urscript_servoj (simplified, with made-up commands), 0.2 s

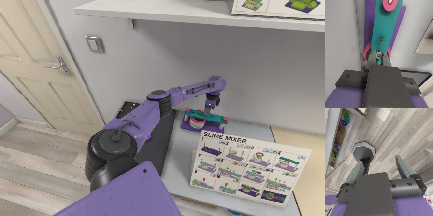R joints 170 -19 -34 129 44 -65 -31, 348 -376 365, 0 0 -100, 0 -100 0, 94. L joints 65 40 117 48 -79 -103 -13, 627 415 136, 0 0 -100, -76 -65 0, 18. Torso joints 815. Base. Head 58 46. Camera 93 68 772, 37 59 -72, 85 -53 0
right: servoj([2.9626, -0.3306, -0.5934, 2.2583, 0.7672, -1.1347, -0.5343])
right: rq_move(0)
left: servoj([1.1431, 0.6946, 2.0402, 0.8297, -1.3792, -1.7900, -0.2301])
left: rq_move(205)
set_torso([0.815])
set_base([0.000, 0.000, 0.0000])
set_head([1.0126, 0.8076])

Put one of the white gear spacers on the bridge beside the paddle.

right: servoj([2.9604, -0.3313, -0.5913, 2.2557, 0.7682, -1.1356, -0.5314])
left: servoj([1.1350, 0.6734, 2.0310, 0.7873, -1.3953, -1.7511, -0.2649])
left: rq_move(233)
set_base([0.000, 0.000, -0.0001])
set_head([1.0106, 0.8077])
